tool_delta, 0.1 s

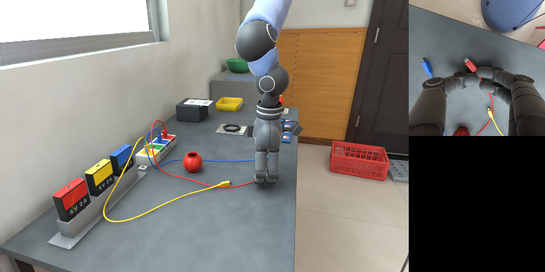R 146 391 595, -2 100 2, -11 1 -99, 0, tips 0 -6 158, 15 9 160, -15 16 158. Base. Camera 397, -1 40 91, 100 3 0

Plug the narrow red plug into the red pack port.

R500500485500500500501t500502499i500497499m500501500 B500500500
